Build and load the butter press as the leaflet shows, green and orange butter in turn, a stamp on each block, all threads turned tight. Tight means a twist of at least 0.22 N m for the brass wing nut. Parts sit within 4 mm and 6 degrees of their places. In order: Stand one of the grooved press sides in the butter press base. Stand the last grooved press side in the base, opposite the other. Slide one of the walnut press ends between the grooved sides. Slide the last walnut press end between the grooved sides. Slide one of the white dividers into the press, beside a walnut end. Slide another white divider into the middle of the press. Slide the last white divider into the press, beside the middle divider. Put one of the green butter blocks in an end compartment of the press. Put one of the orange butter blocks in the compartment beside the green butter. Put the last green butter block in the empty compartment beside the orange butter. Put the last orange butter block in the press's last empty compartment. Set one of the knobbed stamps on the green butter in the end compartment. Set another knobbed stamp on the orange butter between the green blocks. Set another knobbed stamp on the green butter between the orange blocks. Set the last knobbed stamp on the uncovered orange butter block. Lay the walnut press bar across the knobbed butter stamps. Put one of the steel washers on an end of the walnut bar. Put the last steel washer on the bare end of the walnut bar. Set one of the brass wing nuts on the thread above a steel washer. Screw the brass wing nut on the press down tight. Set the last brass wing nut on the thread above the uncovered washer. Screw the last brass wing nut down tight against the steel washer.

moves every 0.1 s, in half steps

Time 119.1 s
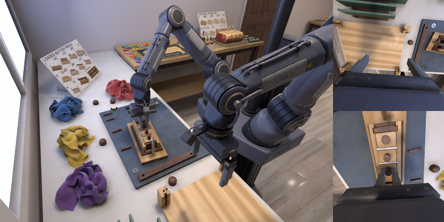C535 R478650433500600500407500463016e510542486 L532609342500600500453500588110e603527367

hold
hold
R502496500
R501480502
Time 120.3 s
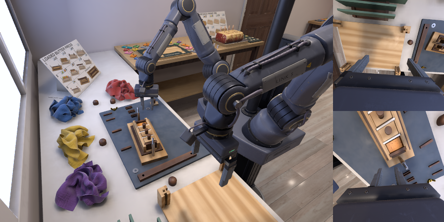C535 R481643461500600500400500506034e524532502 L532609342500600500453500588110e603527367

R512516604500544500500
R511514601500542498500
R513514600500542498500
R513516600500542500500
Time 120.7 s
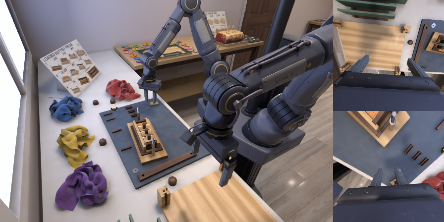C535 R484646484500600499408500538034e530530509 L532609342500600500453500588110e603527367

R513518600502542500500
R512524597502542500500
R510530589500540500500
R508532563500532500500
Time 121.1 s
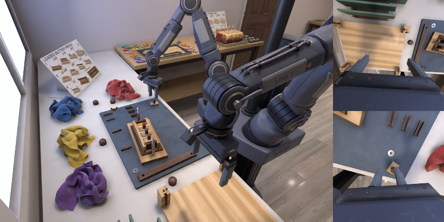C535 R486652505500600499424500565034e532530514 L532609342500600500453500588110e603527367

R506530536500522500500
R505518515
R503506505502502500500
hold
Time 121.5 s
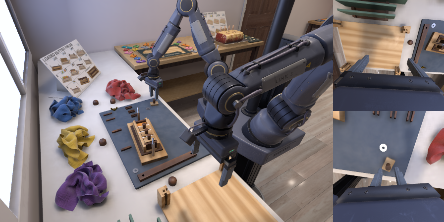C535 R487657510500600500431500573034e529532515 L532609342500600500453500588110e603527367

hold
R500516500500500502500
R500532500
R502534499
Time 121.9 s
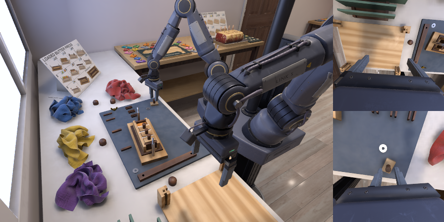C535 R487660509499600500431500572034e526534515 L532609342500600500453500588110e603527367

R502526499
R502514500
hold
hold
